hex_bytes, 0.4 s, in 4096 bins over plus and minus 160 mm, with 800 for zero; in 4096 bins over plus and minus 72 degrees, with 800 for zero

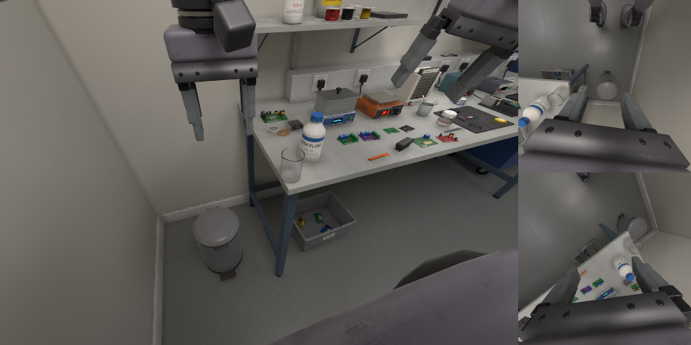R 292 124 360, -18 97 15, -97 -20 10, 94. L -52 153 269, 0 100 0, -98 0 -21, 62. Camera 1320, 0 68 74, 100 0 0

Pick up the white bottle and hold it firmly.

61A65A99A6E1742A8C0007987D080780080489A572
